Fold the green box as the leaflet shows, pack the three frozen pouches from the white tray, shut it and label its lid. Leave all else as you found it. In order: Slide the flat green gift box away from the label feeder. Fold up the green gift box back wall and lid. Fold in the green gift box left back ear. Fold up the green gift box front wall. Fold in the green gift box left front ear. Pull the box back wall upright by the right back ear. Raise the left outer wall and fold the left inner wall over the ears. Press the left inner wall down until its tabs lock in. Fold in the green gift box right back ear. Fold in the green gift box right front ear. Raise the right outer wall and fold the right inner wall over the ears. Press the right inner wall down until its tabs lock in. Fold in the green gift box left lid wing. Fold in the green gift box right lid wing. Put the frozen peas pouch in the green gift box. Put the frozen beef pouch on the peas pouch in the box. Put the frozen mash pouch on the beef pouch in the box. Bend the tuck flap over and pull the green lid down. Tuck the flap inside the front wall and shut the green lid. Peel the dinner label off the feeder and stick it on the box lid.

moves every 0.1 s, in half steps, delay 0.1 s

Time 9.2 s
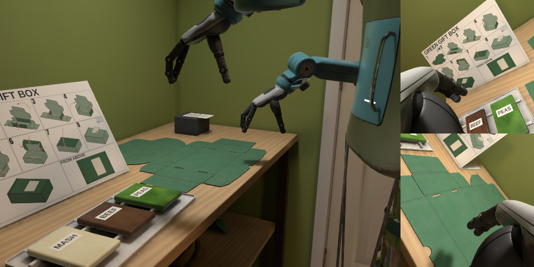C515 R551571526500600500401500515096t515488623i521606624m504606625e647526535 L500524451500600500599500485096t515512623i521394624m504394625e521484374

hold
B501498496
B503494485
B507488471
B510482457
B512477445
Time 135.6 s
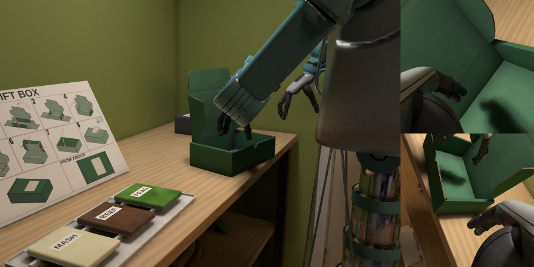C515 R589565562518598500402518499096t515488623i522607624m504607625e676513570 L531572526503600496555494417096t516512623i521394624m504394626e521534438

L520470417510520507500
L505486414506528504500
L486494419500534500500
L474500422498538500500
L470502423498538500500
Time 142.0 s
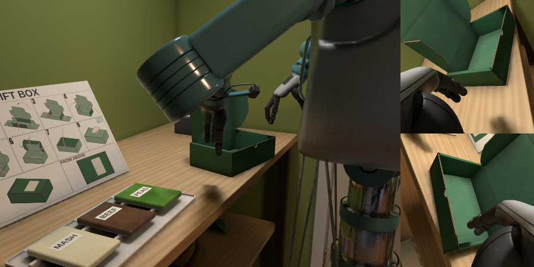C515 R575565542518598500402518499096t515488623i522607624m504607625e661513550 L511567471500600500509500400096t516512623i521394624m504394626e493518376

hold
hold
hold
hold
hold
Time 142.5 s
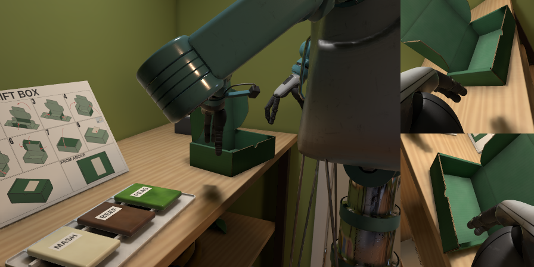C515 R574565542518598500402518499096t515488623i522607624m504607625e661513550 L510567470500600500509500400096t516512623i521394624m504394626e493518376

hold
hold
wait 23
R524500530500494500500 L465504489502514504500
R548500560500490500500 L432510477501530508500
R556500575500488500500 L414512469501536510500
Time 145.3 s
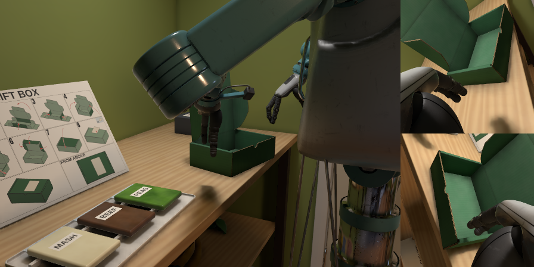C515 R577565546518598500402518497096t515488623i522607624m504607625e663510550 L505568469498600500502500400096t516512623i521394624m504394626e492516375

R556500575500486500500 L414512471501534508500
R556500575500486502500 L412510471503534508500
R551500568500488502500 L412510471503536510500
R531498544502492500500 L414512469501536510500
R511498519 L422512472501532510500
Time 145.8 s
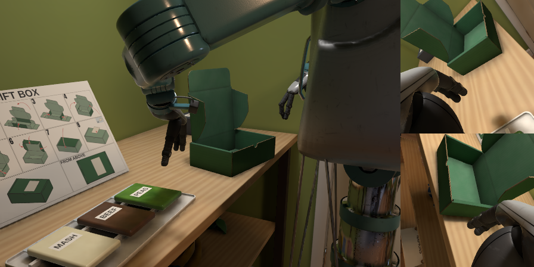C515 R591565564517598503403517485096t515488623i522606624m504607625e666477558 L483571461490599504470501404096t516512623i521394624m504394626e488504369

R502500502500500500500 L451506484502522506500
L482500495
hold
hold
hold
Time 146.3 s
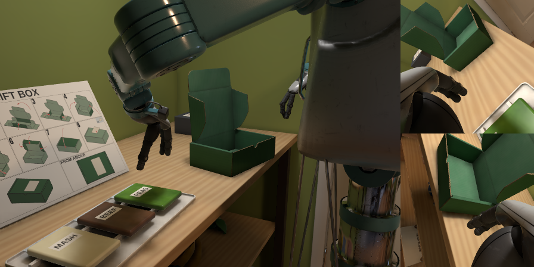C515 R592565565517599503403517485096t515488623i522607624m504607625e665473559 L474572458488599506458500409096t516512623i521394624m504394626e487503370

hold
hold
L502500500
hold
L502500498
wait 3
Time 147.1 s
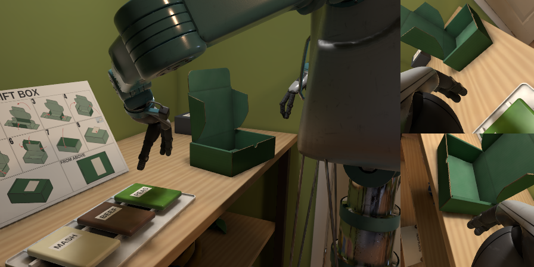C515 R592565565517598503403517485096t515488623i522607624m504607625e665473559 L474572458488599506458500409096t516512623i521394624m504394626e487503369

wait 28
L489540491495498490500
L479580482490498479500
L481590485492500479500
L489574491495500490500
L498556496
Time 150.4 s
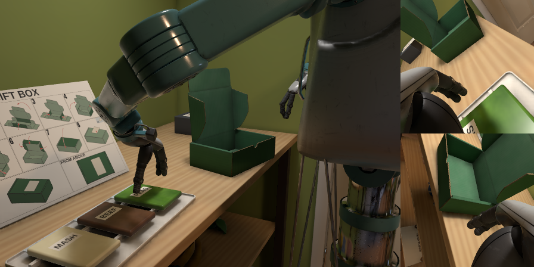C515 R592565565517598503403517485096t515488623i522607624m504607625e665473559 L471586455500600501459501409096t516512623i521394624m504394626e488509375

L500540498
L500522500500500500500
L500508500
hold
hold
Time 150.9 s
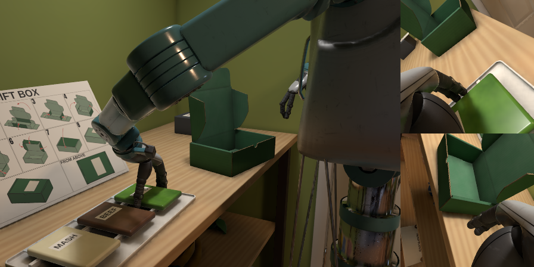C515 R592564565517598503403517485096t515488623i522607624m504607625e665473559 L471594455500600500459500409096t516512623i521394624m504394626e489514379

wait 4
Lt500492501i500509501m500504499
Lt500491501i500510501m500505499
Lt499492501i500508501m500505500
Lt499499501i500502501m500506501
Lm500506501
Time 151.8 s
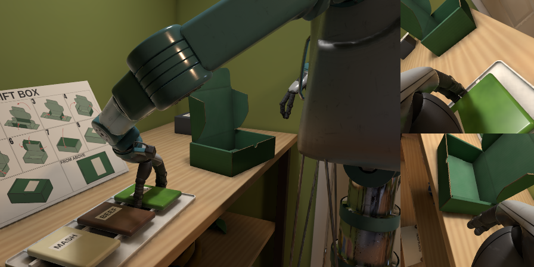C515 R592565565517598503403517485096t515488623i522607624m504607625e665473559 L471594455500600500459500409093t515507624i521400624m504398625e489514378

Lt500491501i500507501m500501500
Lt501481502i500511501m500502500
Lt501474502i499516501m500505500
Lt501475502i499517502m500507500
Lm500508500
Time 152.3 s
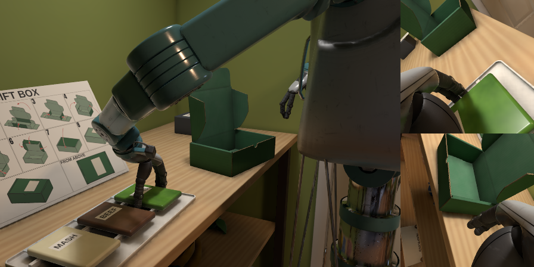C515 R592565565517598503403517485096t515488623i522607624m504607625e665473559 L471594455500600500459500409090t515505624i521401625m504400625e489514378

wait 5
L500456502
L506414506
L526406522500494500500e484452475
L553428540500486500500
L572454556500482500500
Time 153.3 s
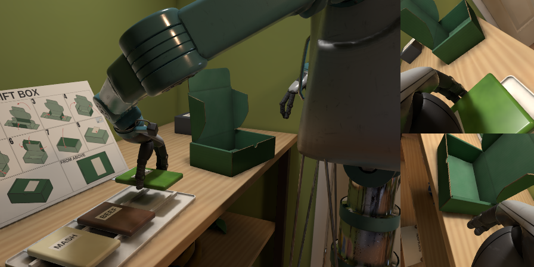C515 R592564565517598503403517485096t515488623i522607624m504607625e665473559 L473580457500600500461500408090t515505624i521401625m504400625e487508374

L579474564500482500500
L585482569500480498500
L585482569500480498500
L585482567502480498500
L585484567502480498500
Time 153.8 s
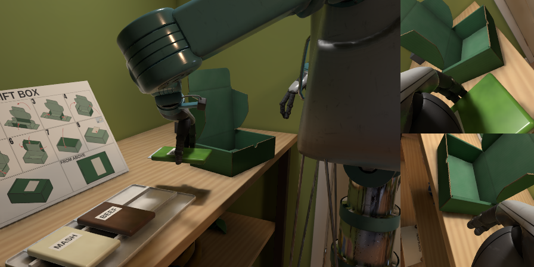C515 R592565565517598503403517485096t515488623i522607624m504607625e665473559 L494573473500600500477500403090t515505624i521401625m504400625e486509380

L585484569500478500500
L581484568500478500500
L573486568502476500500t499477502i500518502
L561490565502472500500
L550494558500468500500
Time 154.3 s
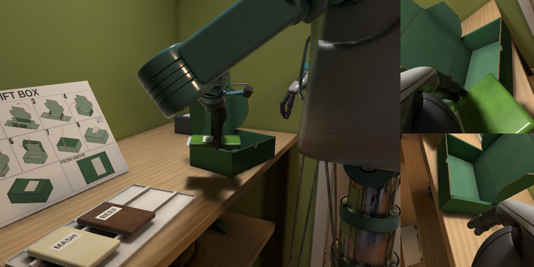C515 R592565565517598503403517485096t515488623i522607624m504607625e665473559 L515569491500600500496500400090t515505624i521401625m504400625e491522398

L540496553500464500500
L534498551500462500500
L532498551500462500500t502476502i499517502e543522567
L530498552500462500500
L530498552500464500500
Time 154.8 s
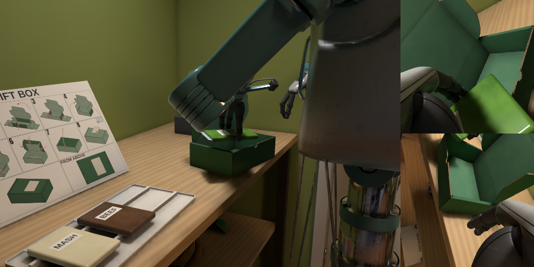C515 R592564565517598503403517485096t515488623i522607624m504607625e665473559 L525568506500600500529500404090t514506624i522401625m504400625e502531416

L530500552500462500500
L530500552500462502500
L526502556500464502500e553494570
L517506563502464500500e536474575
L500514580502466500500e526452584
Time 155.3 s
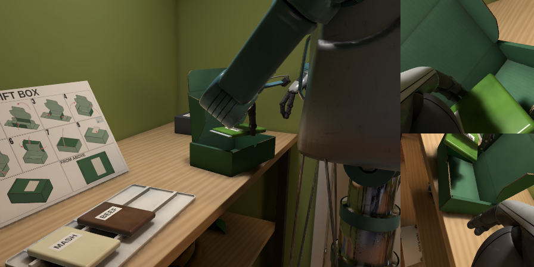C515 R592564565517598503403517485096t515488623i522607624m504607625e665473559 L533568520500600499560499420090t515506624i521401625m504400625e516533435

L485520587500470500500e526440586
L485512559500482500500e518456558
Le506482521
L498500500
hold
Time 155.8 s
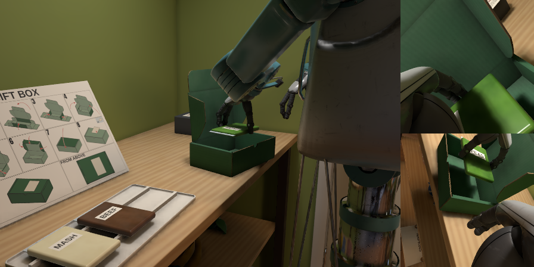C515 R592565565517598503403517485096t515488623i522607624m504607625e665473559 L531572536500600499575499434090t515506624i521401625m504400625e521522451

L500500500
hold
hold
hold
hold
hold
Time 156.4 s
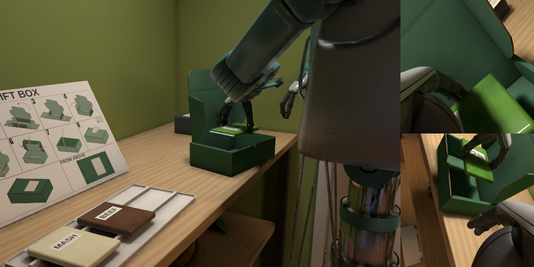C515 R592565565517598503403517485096t515488623i522607624m504607625e665473559 L531572536500600500575500434090t515506624i521401625m504400625e521522451

hold
hold
Lt502476502m500507501
hold
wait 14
L494534502e496496502
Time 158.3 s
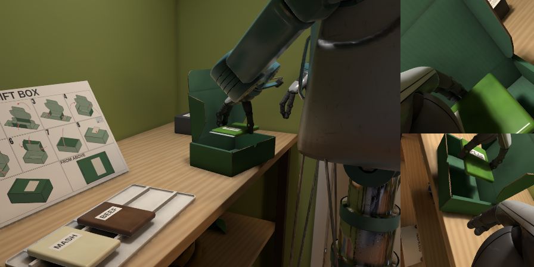C515 R592565565517598503403517485096t515488623i522607624m504607625e665473559 L531572536500600500575500434090t515506624i521401625m504400626e521522451

L488570501500502502500e502502500
L488586501e516512499
L496580500e526516500
L502564498
L502544500
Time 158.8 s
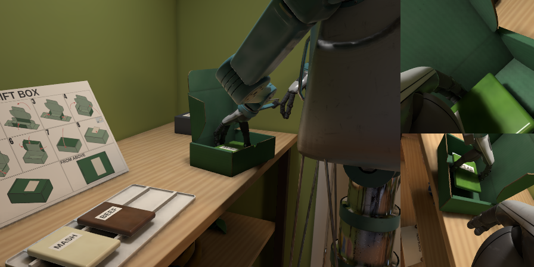C515 R592565565517598503403517485096t515488623i522607624m504607625e665473559 L529590536500600500574500433090t516506624i521401625m504400626e524524451

L502530500
L500522500
L500512500
L500504500
hold
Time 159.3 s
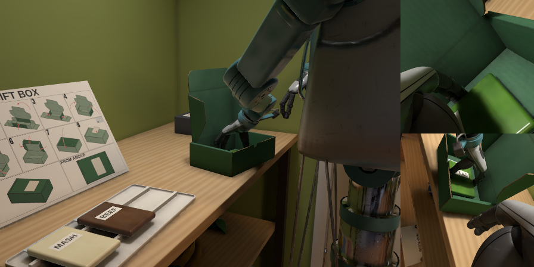C515 R592564565517598503403517485096t515488623i522607624m504607625e665473559 L529596536499600500574501433090t516506624i521401625m504400626e528526452

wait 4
Lt500479502i499515502m500506500
Lt500491501i500507501m500503500
L500500500t500501500i501500500m500499500
L500498500t500501500i500499500
L500498500500500498500t500501500i500498500m500498500
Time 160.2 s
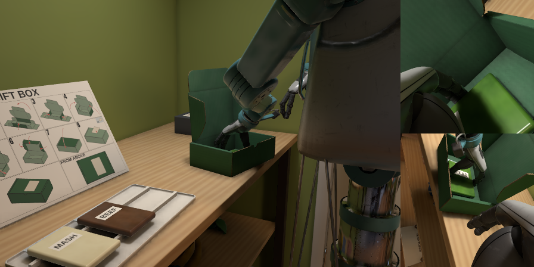C515 R592565565517598503403517485096t515488623i522607624m504607625e665473559 L530596536499600500574501433093t515508624i522400625m504400625e528526452

Lt500501500i500498500m500497500
L500498502t500503500i500497500m500496500
Lt500504499i500496500m500496500
L500498500i500496499
Li500499500
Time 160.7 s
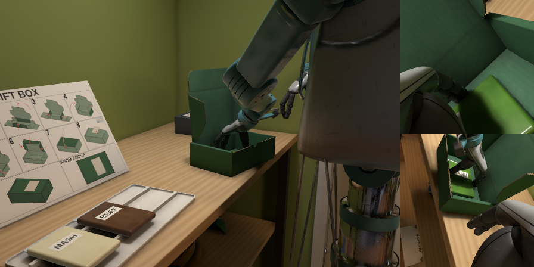C515 R592565565517598503403517485096t515488623i522607624m504607625e665473559 L530596536500600500574500433096t515513623i521394624m504395625e528526452

Lt500499500
hold
hold
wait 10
L500494500
L500456500
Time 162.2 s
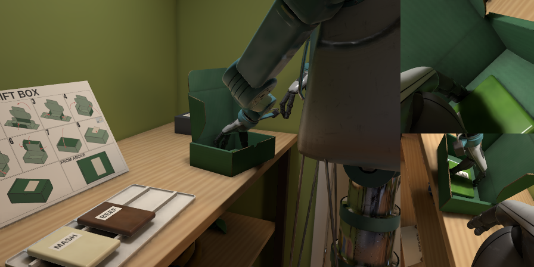C515 R592565565517598503403517485096t515488623i522607624m504607625e665473559 L530595536500600500574500433096t515512623i521394624m504394625e528526451

L498414500
L500392498e448466502
L501398488500504500500e442456504
L507426466498516500500e435472481
L510456443498530500500
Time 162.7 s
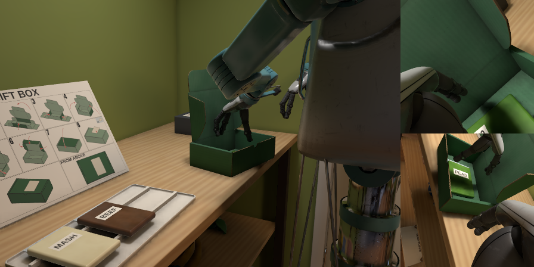C515 R592564565517599503403517485096t515488623i522607624m504607625e665473558 L530575535500600501574501432096t515512623i521394624m504394625e517520451

L510476427498538500500e439510437
R500498500 L508482424498540500500
L498486426498540500500
L484490427498538500500
L465496429498538498500
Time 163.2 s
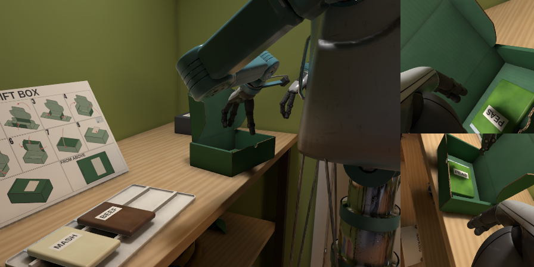C515 R592564565517599503403517485096t515488623i522607624m504607625e665473559 L531567517499600501549501413096t515512623i521394624m504394625e501520435

L455500430498540498500
L449500432500540500500e441462411
L449500434500540500500
L449502436498538500500
L447502436498536500500
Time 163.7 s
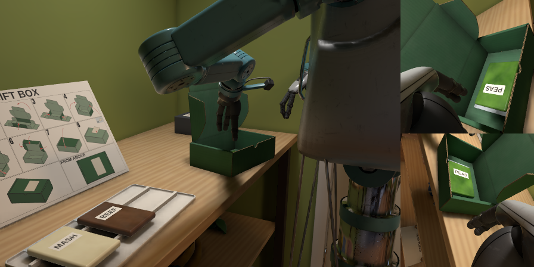C515 R592564565517599503403517485096t515488623i522607624m504607625e665473559 L519567497499600500512501401096t515512623i521394624m504394625e484510408

L441504429500530500500
L434506421500522502500
L430506416500518504500e489450411
L428506418502516504500e494448415
L428508418502514506500
